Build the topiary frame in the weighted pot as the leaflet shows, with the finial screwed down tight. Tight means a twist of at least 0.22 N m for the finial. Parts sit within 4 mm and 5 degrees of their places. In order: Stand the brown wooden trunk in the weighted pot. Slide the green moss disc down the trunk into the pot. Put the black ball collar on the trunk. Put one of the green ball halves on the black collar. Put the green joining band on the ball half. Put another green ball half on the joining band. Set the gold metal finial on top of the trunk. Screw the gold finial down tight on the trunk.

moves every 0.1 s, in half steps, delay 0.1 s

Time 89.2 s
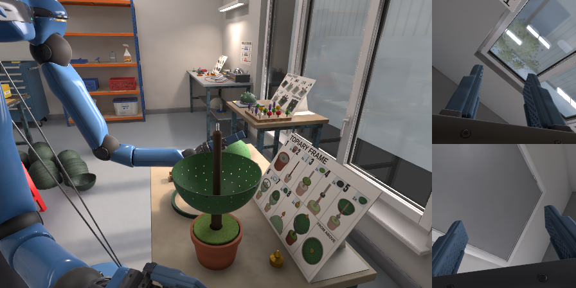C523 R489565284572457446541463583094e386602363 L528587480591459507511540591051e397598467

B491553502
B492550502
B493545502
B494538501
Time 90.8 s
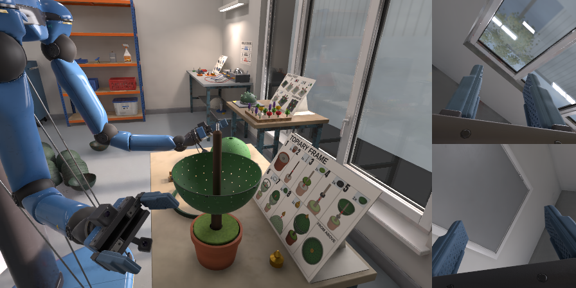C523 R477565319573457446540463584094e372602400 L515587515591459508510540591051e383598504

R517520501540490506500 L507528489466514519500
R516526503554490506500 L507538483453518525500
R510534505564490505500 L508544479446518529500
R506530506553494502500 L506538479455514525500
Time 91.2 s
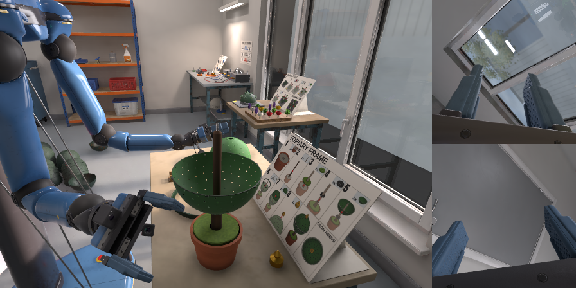C523 R480570319577479440537439570094e372602400 L516594512597476507511565575051e381598503

R504518505530498501500 L502522487475506514500
R501508502517500501500 L502512493486502509500
R499506504513498500500 L501510496490502507500
R499508504513498500500 L501508496490502507500
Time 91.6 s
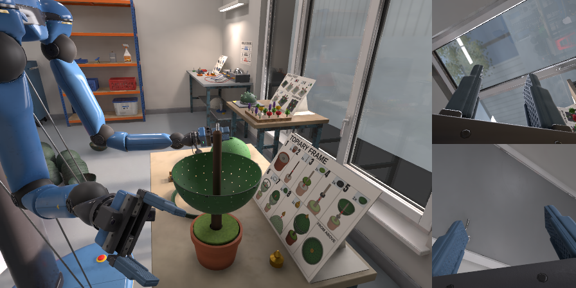C523 R481574320579494439536424555094e372602400 L517599509599488506506579560051e379599503

R499508503513500500500 L501508497490502507500
R499506504515500500500 L501508497489502506500
R499508504515500500500 L501508496489502506500
R499508503513500500500 L500506494493502504500
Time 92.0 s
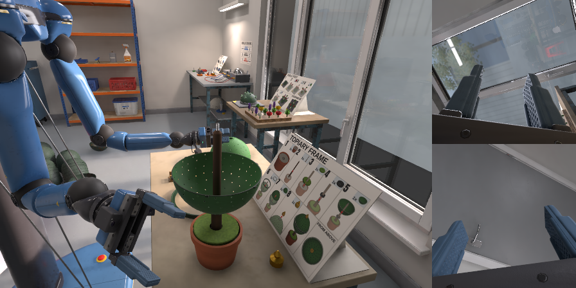C523 R481576321579500439536419546094e372602400 L517601509600493505503584553051e379599503

R499508503513498500500
R499506504515498500500
R499506504513500500500
R499508504513500500500
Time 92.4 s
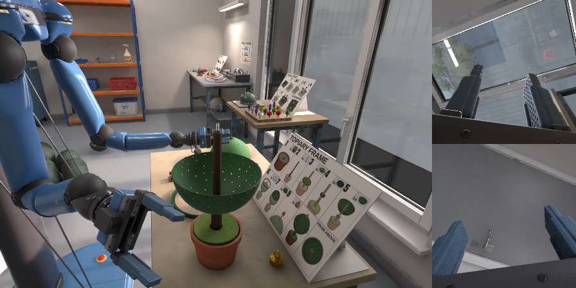C523 R480578322580506440535414538094e372602400 L517602508600495504502586552051e379599503

R499506503510500499500
hold
hold
R499512509522498497500 L500516492480504510500
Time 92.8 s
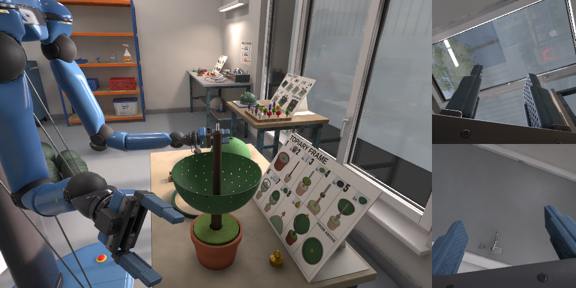C523 R480579322580509440535412533094e372602399 L517602508600495504502586552051e379599503

R495526518545496496500 L496532482459508521500
R490534528560496496500 L495540477446508528500
R486538536568496497500 L493542473437506532500
R484540541573498498500 L490544469432502536500
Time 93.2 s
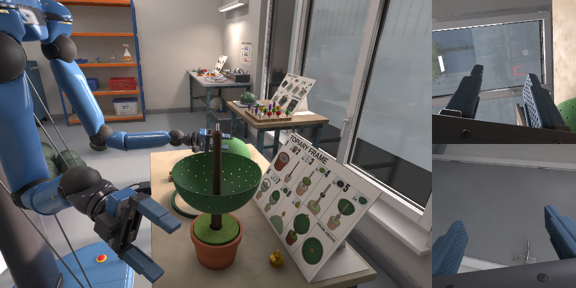C523 R479585327581527449532405500094e372602400 L516609504599512498489597521051e378599502

R481544546575500499500 L487546466427498540500
R478546549578502503500 L483548466426494544500
R474542552580504506500 L481544466426492546500
R471540555576504509500 L477542465430488549500
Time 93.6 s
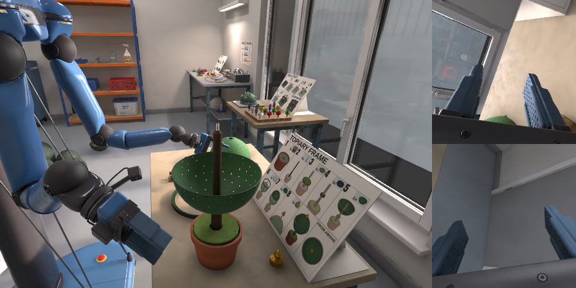C523 R474594338581551472531421447094e372602400 L513619497591539486459585467051e379599502

R469538556576504514500 L472542465433484553500
R467536556574506516500 L470538463435480554500
R465534555573508519500 L468536464438476555500
R468530550563508520500 L470530470449478552500
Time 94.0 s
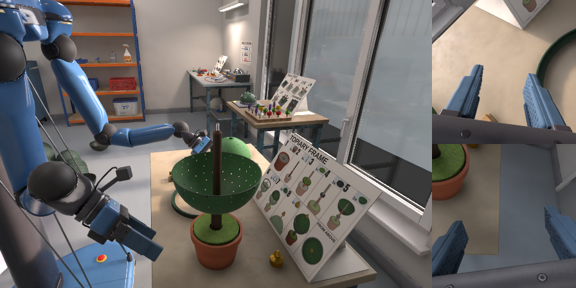C523 R467603351574567503534466412094e374602399 L507628489574561471442536427051e383597503

R473522540550506520500 L476520476461482542500
R483514524531504513500 L483514486475488527500
R492506509512500505500 L494504494491496511500
hold
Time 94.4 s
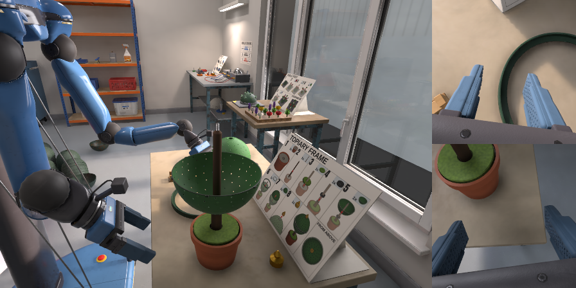C523 R462607358567571522532500405094e375602398 L502633484560571462446500416051e387596503

R500498500500500500500
hold
L500502500
L503520497
L507544489
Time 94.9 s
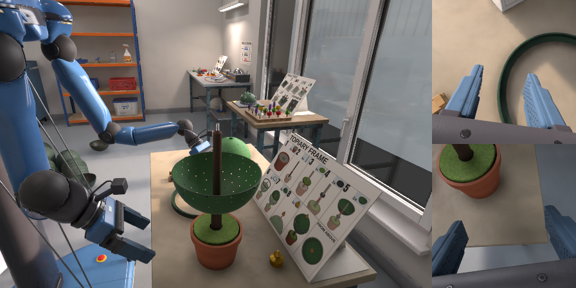C523 R462607358567571523532500405094e376602397 L502633484559571462446500416051e388596503

L510554486
L511552488
L508544491
R500500500 L505532496
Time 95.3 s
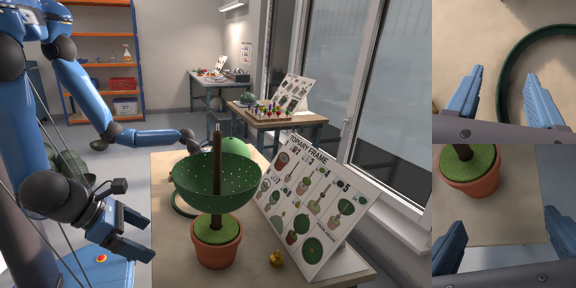C523 R462607358567571523532500405094e376602397 L504643482559571462446500416051e390595502

L502518499
L500506500
hold
L500500500500500500460
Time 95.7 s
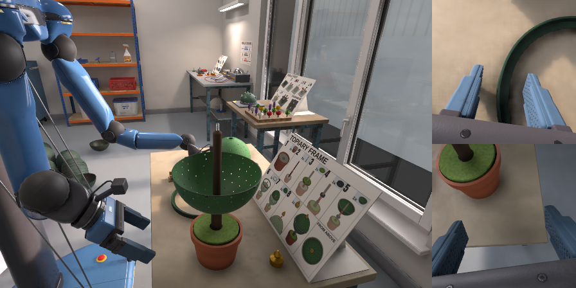C523 R462607358567571523532500405094e376602397 L505648481559571462446500416051e391594502

L500500500500500500460
L500500500500500500460
hold
L500500500500500500460
L500500500500500500472
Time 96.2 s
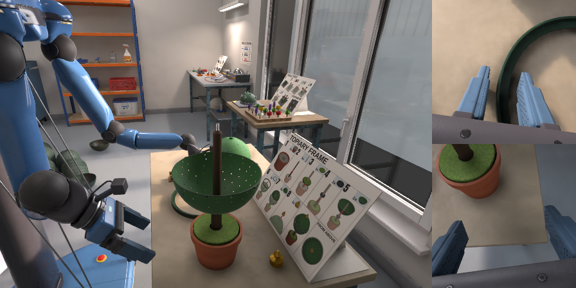C523 R462607358567571523532500405094e376602397 L505648481559571462446500416028e391594502

hold
hold
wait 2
L500494500
L500488500
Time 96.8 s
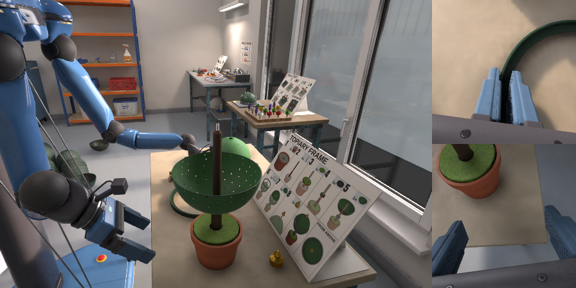C523 R462607358567571523532500405094e376602397 L505648481559571462446500416014e391594502

L500478500
L500468500
R499496498 L504454501
R501490496499498498500 L513444502498498501500
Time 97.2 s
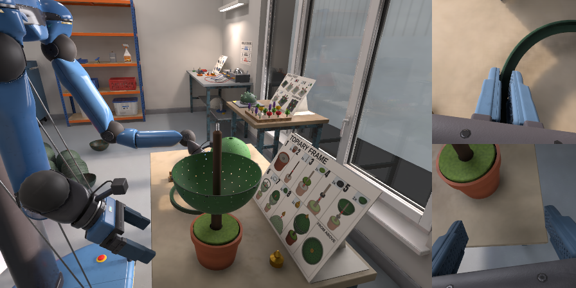C523 R462607358567571523532500405094e376602397 L505642481559571462446501416014e391595502

R504478492497496497500 L533434506498494501500
R505468490495494497500 L552426511498490501500
R505462490494492495500 L562420512500490500500
R505458488494492494500 L566418509500492500500
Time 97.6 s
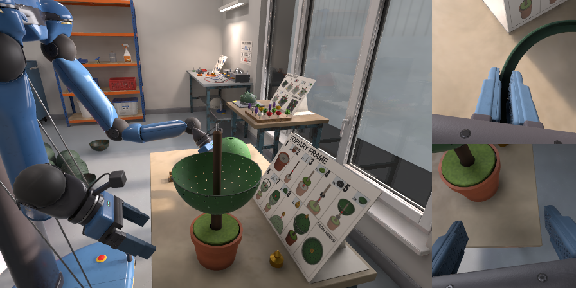C523 R463601356568570523535497406094e378602395 L514627483561571465451500413014e397592502

R501456489493494492500 L564416503500492500500
R500456492493494492500 L561412500499494498500
R498458494494494489500 L557410495499496498500
R498460494496494487500 L554408491
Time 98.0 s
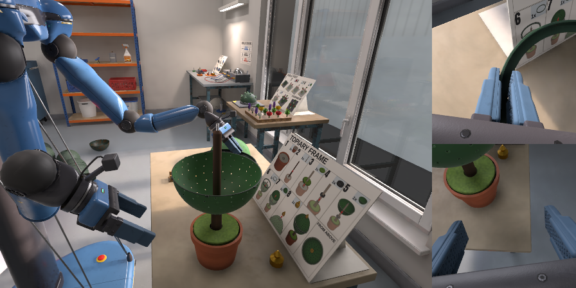C523 R463592354571567523540490409094e382602390 L528608483563570468455500411014e410583502

R497462499498494486500 L548408485500498500500
R496464501498494488500 L543406478
R497466503498494488500 L537404472
R498468507500494485500 L532402467500502500500
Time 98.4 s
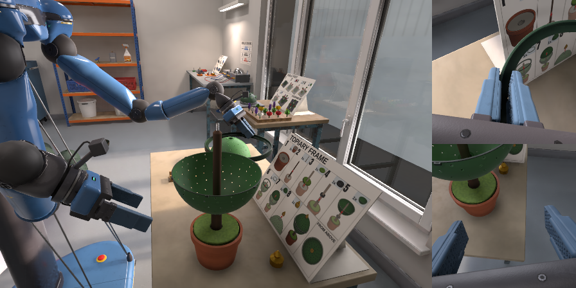C523 R463583354576560525542484411094e383602387 L539588479564570469456500410014e423570500

R499472511502494485500 L523406461498504501500
R499474511502494487500 L517406455498506501500
R502476512505494488500 L510408446498506501500
R503478516507494487500 L504412440500506500500
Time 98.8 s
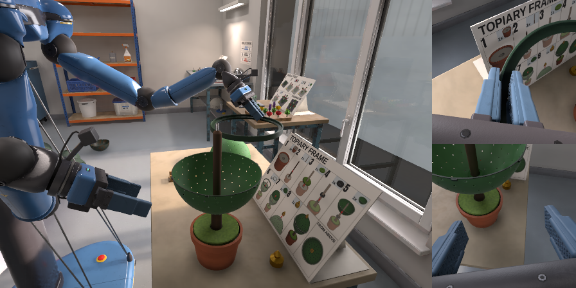C523 R463577356581552529544480413094e383602387 L544567470563570466453499412014e432557496

R504480520507492489500 L496416434500508500500
R504482520510492491500 L490422428498508501500
R505486522512494492500 L484430421498510501500
R505488523513496494500 L478438417498512501500
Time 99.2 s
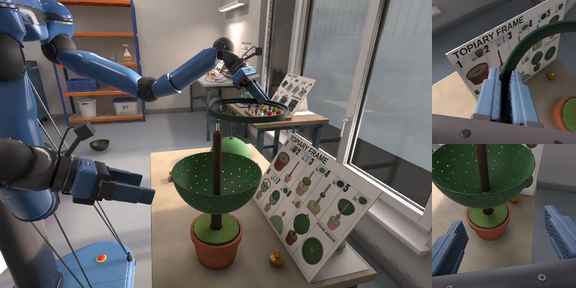C523 R464573360583543537548482414094e382602388 L543549455560571463448499414014e437546489

R506490525511496496500 L472448410498512501500
R506492525512496498500 L466460406498514501500
R505492523515498500500 L463472403500516500500
R505492522513502500500 L461482401500516500500
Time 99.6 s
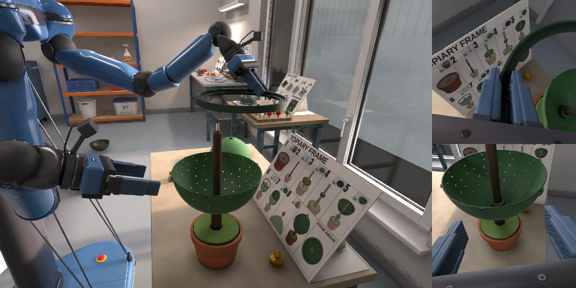C523 R465571366582537543550489414094e382602389 L536539434556570456440498420014e438540480

R505494522511504501500 L458496400500518500500
R504494520511504503500 L457506404500520500500
R502496514509504501500 L466514425502516499500
R501496510504504501500 L475526447502512499500
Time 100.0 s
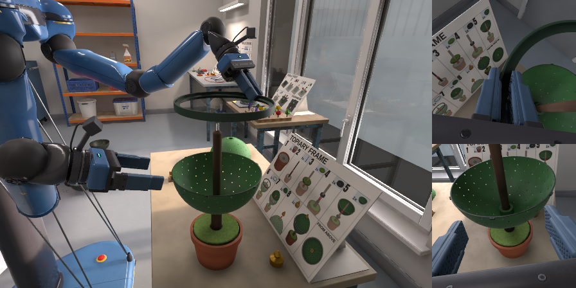C523 R466570370583534544547498412094e380602392 L527538413550571450429499429014e435538469

R500496506503502501500 L484546469500508500500
L491564484
L496576495
L500582500
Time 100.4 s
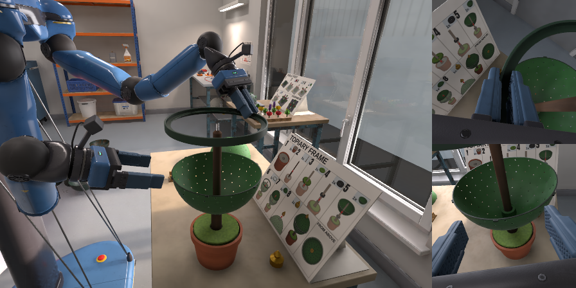C523 R466570371583534543546500411094e380602393 L524550407547571448426500433014e432543466

L500580500
L500574500
L498560501
L499544503
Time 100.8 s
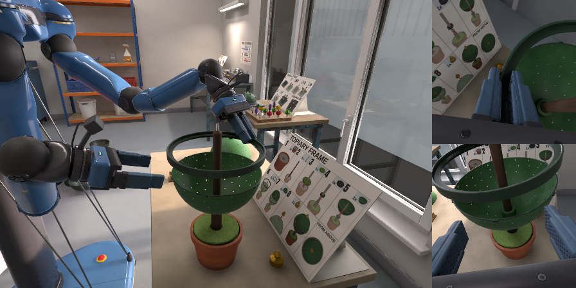C523 R466570371583534543546499411094e380602393 L524568407547571448426500433014e428552468

L501522502
hold
L498498501
hold
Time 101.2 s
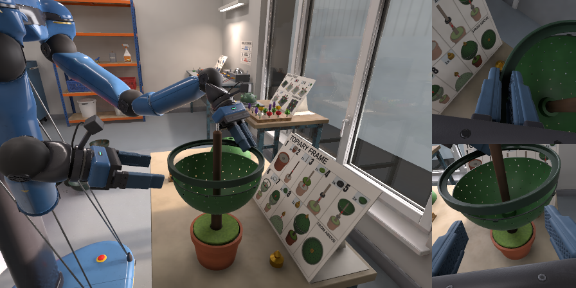C523 R466570371583534543546499411094e380602393 L524572407548571448426500433014e427555469

L499502498
L503510495
L504518492
L503520495
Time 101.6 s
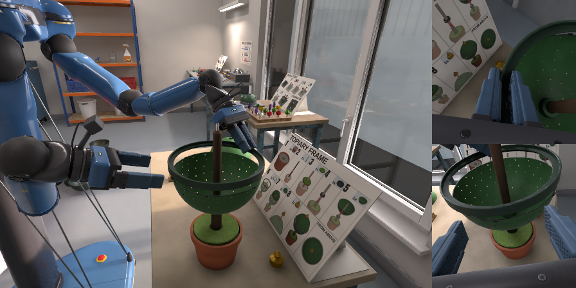C523 R466570371583534543546499411094e380602393 L524574406547571448426500433014e427555468

L499518498
L500516500
L500514500
L498508501
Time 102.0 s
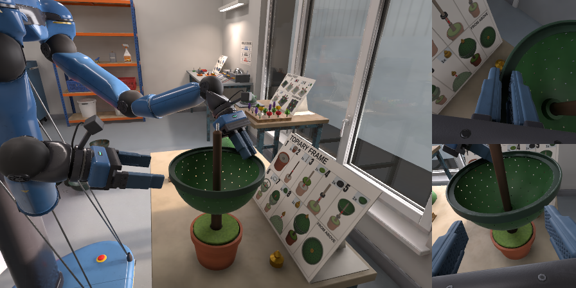C523 R466570371583534543546499411094e380602393 L525578406548571448426500433014e426555468

hold
L500500500
hold
L500500500500500500521
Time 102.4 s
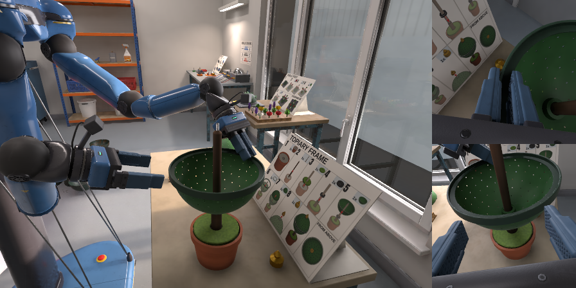C523 R466570371583534543546499411094e380602393 L525579406547571448426500433014e426556468

hold
hold
hold
hold
hold
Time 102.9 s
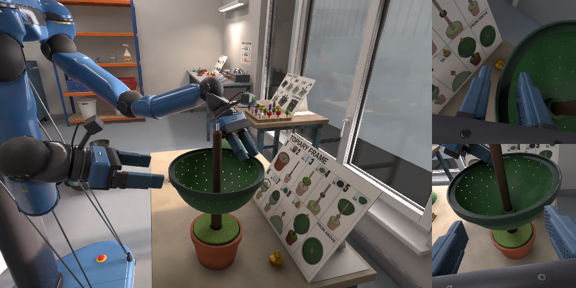C523 R466570371583534543546499411094e380602393 L525579406547571448426500433035e426556468

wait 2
L500480500
L501460502
R500502500501502502500 L501446510
R499506498 L503446524500500500540
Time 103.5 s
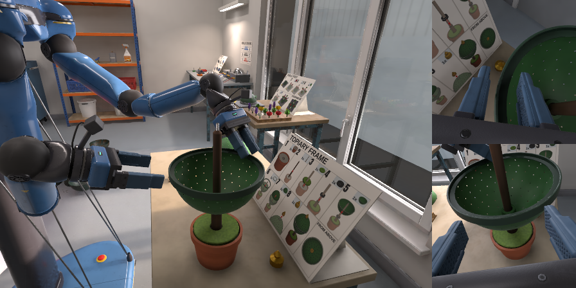C523 R466570371583534543546499411094e380602393 L525574406547571448426500433035e427554468

R501516496499500504500 L510464551499496503540
R501524491500500506500 L516488579497494505540
R501528491498502507500 L516510598495494506540
R499530490497504509500 L511524608495496506540
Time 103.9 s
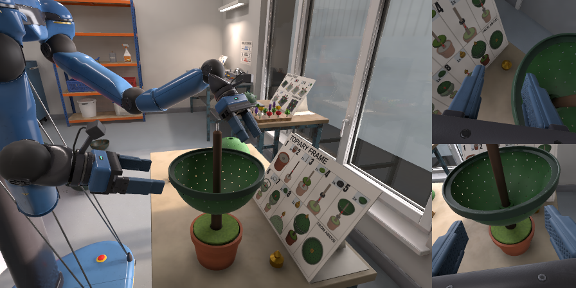C523 R467573370583537543546501411094e379602393 L527567417548571449428498431054e429554473

R497530490497504509500 L505532610497496505500
R497530490497504509500 L503534610499496504500
R497530490495504510500 L499538609499496504500
R497528490495504510500 L496538608501496502500
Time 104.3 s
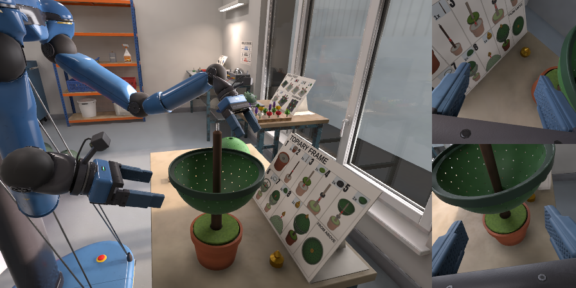C523 R466580368581543539543502410094e378602394 L529573441547572449430494428087e429561486

R495528491497504509500 L494540607501496502500
R495526491497504509500 L494540607501494502500
R495526491495504510500 L490538608500494500500
R495526491494504508500 L488538609500494500500
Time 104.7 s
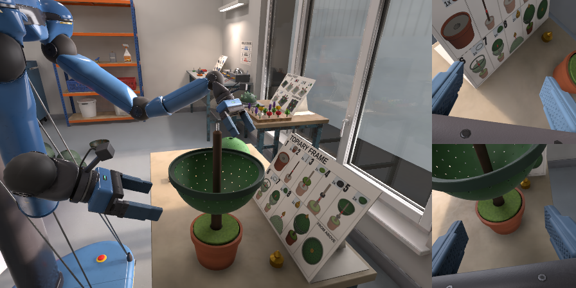C523 R466586366579550536540502408094e378602395 L528582465547573450433493426094e425568498

R494526489496504508500 L488538609500494500500
R496526489497504509500 L488536609502494499500
R497528490495504510500 L486534607501492497500
R495528491495504510500 L484534608501492497500
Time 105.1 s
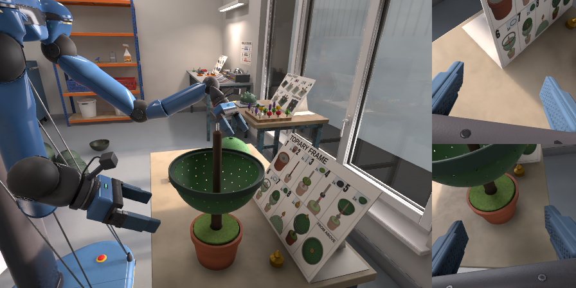C523 R465592363576557532537502407094e377602396 L525590489550572453437493423094e420573509

R494526489497502509500 L482534608501490496500
R494524489496502508500 L480532609501490496500
R496526489496504508500 L480532609501490496500
R495528491497504509500 L478532610503488495500
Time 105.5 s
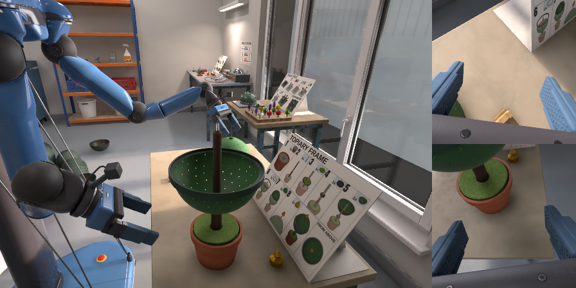C523 R464598361573563528535501406094e376602397 L521598514555571457442495419094e414577518

R495526491497504509500 L475532608503488495500
R495526491497502509500 L476530604503488495500
R495522491496502508500 L478526589503488495500
R496516493495502506500 L482520569501490496500
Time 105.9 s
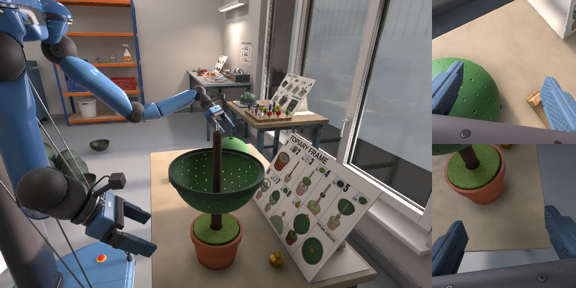C523 R463604359569568525533501406094e376602397 L516605538562569463449499414094e409580527

R497508497 L491512537
hold
L500498500
hold
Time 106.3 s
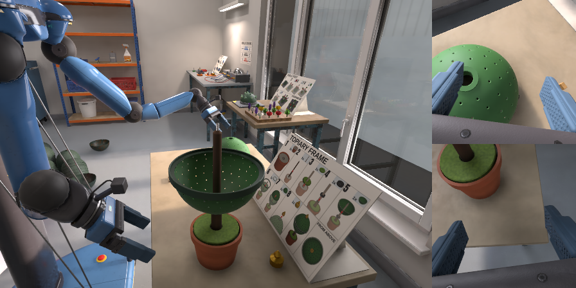C523 R462607358567571523532500405094e375602398 L514608547565568465453500412094e406580530

hold
hold
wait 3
L511528496
L523554495
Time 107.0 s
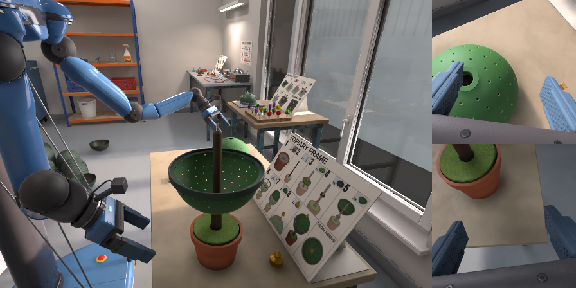C523 R462607358567571523532500405094e375602398 L514608547565568466453500412094e406580530

L522558495
L516550497502498499500
L510538497
L503526497
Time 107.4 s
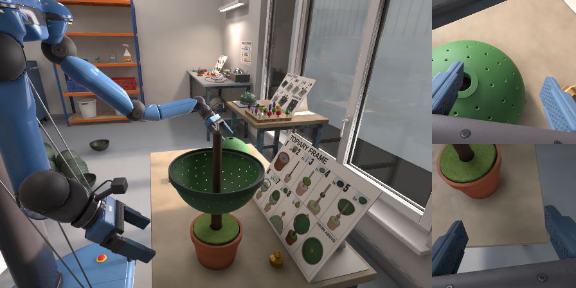C523 R462607358567571523532500405094e375602398 L518620546565568466453500411094e409578530

L490514495500500500500
L477504493
L462500491
L448500487
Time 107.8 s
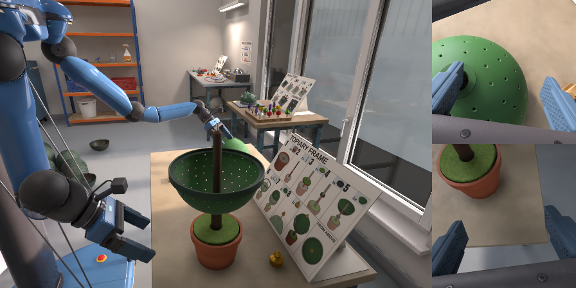C523 R462607358567571523532500405094e375602398 L516623545565568466454501411094e407580529

L441502485
L438502484
L438502484
L439500486
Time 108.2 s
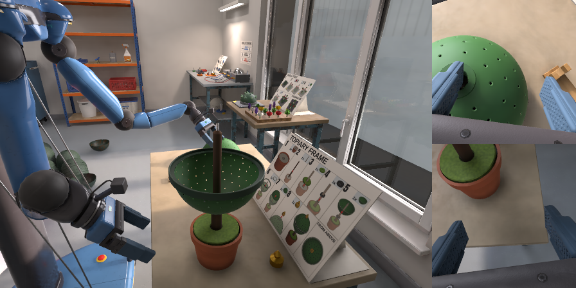C523 R462607358567571523532500405094e375602398 L504623542565568467454501411094e396589524

L441502485
L440502483
L438502484
L439502486
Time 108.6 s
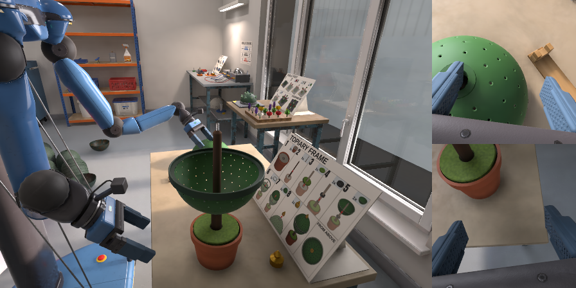C523 R462607358567571523532500405094e375602398 L491623539565568467454501411094e384596519

L441502485
L440502483
L439502486
L439502486
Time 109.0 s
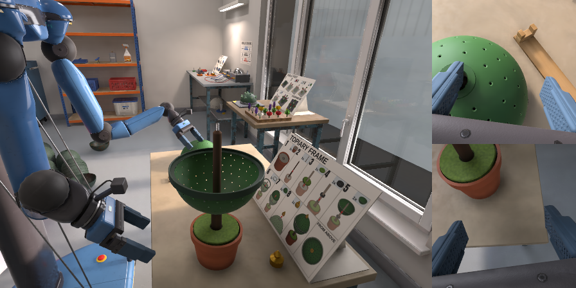C523 R462607358567571523532500405094e375602398 L477623535565568467454501411094e373600513

L443500485
L445500484
L454500487
L468500493
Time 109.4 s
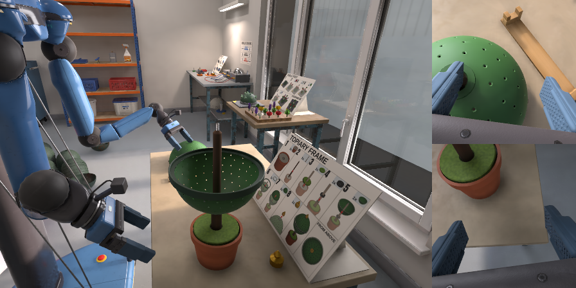C523 R462607358567571523532500405094e375602398 L464623532565568467454501411094e362602507

L484502497
hold
hold
hold
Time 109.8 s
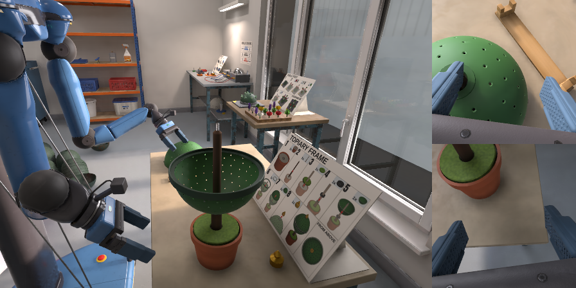C523 R462607358567571523532500405094e375602398 L459623531565568467454501411094e359602505

L504494501
L507488502
L505478503
L499470503
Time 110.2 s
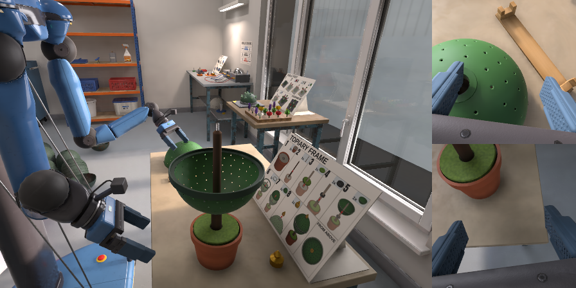C523 R462607358567571523532500405094e375602398 L460622531565568466454500411094e359602506

R505496496494496500500 L494460508504504499500
R512490492485488498500 L495456516510508497500
R528478481467472496500 L505464528520518491500
R545466469450456493500 L516476537532528488500
